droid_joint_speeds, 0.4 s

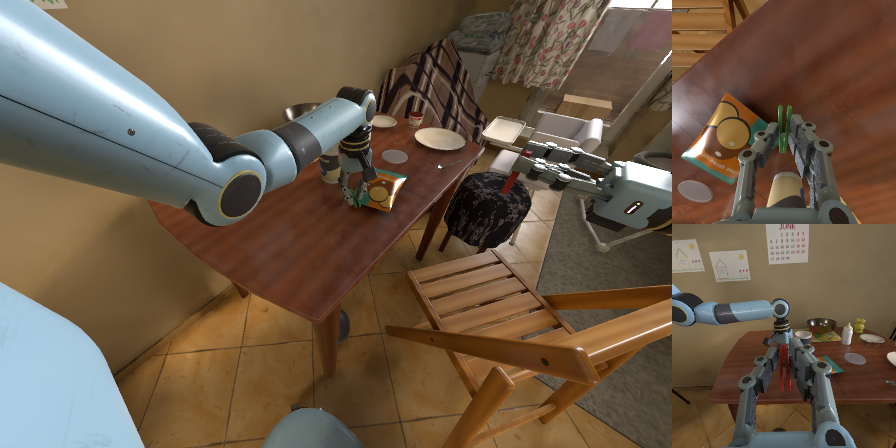R joints 34 -6 56 85 -87 90, 551 45 282, 0 100 1, 100 0 -1, 14. L joints 31 11 62 11 -89 49, 549 340 65, 6 -2 -100, -81 58 -6, 14. Torso joints 533. Camera 134 53 464, 54 46 -71, 65 -76 0

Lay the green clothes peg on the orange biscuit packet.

[0.00, 0.00, 0.00, 0.00, 0.00, 0.00, 1.00, 0.22, -0.03, -0.24, -0.05, 0.19, 0.64, 1.00, 0.000]
